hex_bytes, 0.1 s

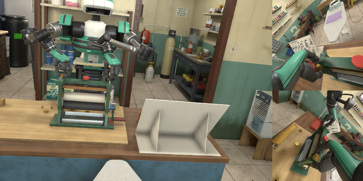R -353 353 1211, 0 100 -1, 100 0 0, 24, tips 15 27 124, 24 66 125, 6 65 125, -10 41 66, -22 39 59. L -105 351 1239, -1 100 -1, -67 0 75, 24, tips 14 -27 125, 24 -66 125, 6 -65 125, -10 -40 66, -21 -39 60. Base. Camera 630, 4 31 95, 99 -12 0

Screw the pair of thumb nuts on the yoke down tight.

8028018058007FF902F188088587E17FE7D97F37F97D87EC8008007F38008007F380580180480080B904E2E8057A27E27FA8347F37FA82A7ED8008017ED8058007EE800800800
